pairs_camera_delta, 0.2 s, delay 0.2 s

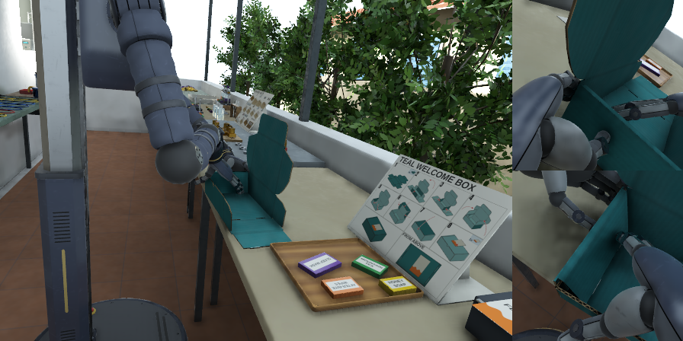R -152 55 1159, -46 76 45, 81 16 56, 96, tips 30 0 123, 23 143 97, 10 156 98, -16 147 95, -40 123 85. L -85 29 1236, -20 62 -76, -98 -9 19, 65, tips 17 -41 119, 12 -122 113, -2 -119 123, -15 -122 115, -32 -112 97. Base. Camera 1234, 11 -95 -28

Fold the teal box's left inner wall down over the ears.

R: position x=-1 y=+1 z=+2 rotation rx=+0.5 ry=-1.1 rz=+0.6 thumb thumb_x=-1 thumb_y=+1 thumb_z=+0 index index_x=+2 index_y=-3 index_z=+3 middle middle_x=+1 middle_y=+0 middle_z=+0 ring ring_x=+0 ring_y=+0 ring_z=+0 little little_x=+0 little_y=+0 little_z=+0 | L: position x=+0 y=+0 z=+0 rotation rx=-0.1 ry=+0.2 rz=+0.1 grip=-2 thumb thumb_x=+1 thumb_y=-1 thumb_z=-1 index index_x=-1 index_y=+0 index_z=+0 middle middle_x=+1 middle_y=+2 middle_z=+1 ring ring_x=+1 ring_y=+0 ring_z=+0 little little_x=+0 little_y=+0 little_z=+0 | base forward=+0 left=+0 turn_left=+0.0
